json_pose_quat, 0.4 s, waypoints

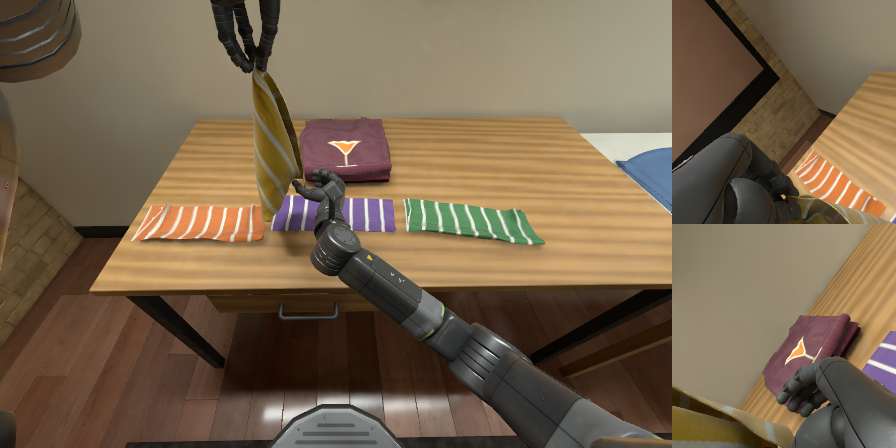R 590 65 972, 70 71 -10, 70 -71 -12, 44, tips 15 17 124, 21 76 126, 4 76 125, -12 77 122, -28 79 109. L 575 127 1226, 4 14 -99, -31 -94 -15, 0, tips 16 -37 126, 21 -52 126, 1 -50 127, -12 -47 122, -28 -49 109. Base. Head 0 46. Camera 96 0 1377, 66 0 -75, 0 -100 0
{"right": {"position": [0.590, 0.065, 0.972], "rotation": [0.296, -0.700, -0.243, -0.603], "gripper": 0.044, "thumb": [0.015, 0.017, 0.124], "index": [0.021, 0.076, 0.126], "middle": [0.004, 0.076, 0.125], "ring": [-0.012, 0.077, 0.122], "little": [-0.028, 0.079, 0.109]}, "left": {"position": [0.575, 0.127, 1.226], "rotation": [0.075, -0.984, 0.160, -0.011], "gripper": 0.000, "thumb": [0.016, -0.037, 0.126], "index": [0.021, -0.052, 0.126], "middle": [0.001, -0.050, 0.127], "ring": [-0.012, -0.047, 0.122], "little": [-0.028, -0.049, 0.109]}, "base": [0.000, 0.000, 0.000], "head": [0.000, 0.799]}

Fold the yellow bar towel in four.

{"right": {"position": [0.588, 0.065, 0.972], "gripper": 0.034, "thumb": [0.015, 0.022, 0.124], "index": [0.021, 0.070, 0.126], "middle": [0.004, 0.071, 0.125], "ring": [-0.012, 0.072, 0.122], "little": [-0.028, 0.074, 0.109]}, "left": {"thumb": [0.019, -0.072, 0.110], "index": [0.019, -0.034, 0.118], "middle": [0.005, -0.039, 0.121], "little": [-0.027, -0.049, 0.109]}}
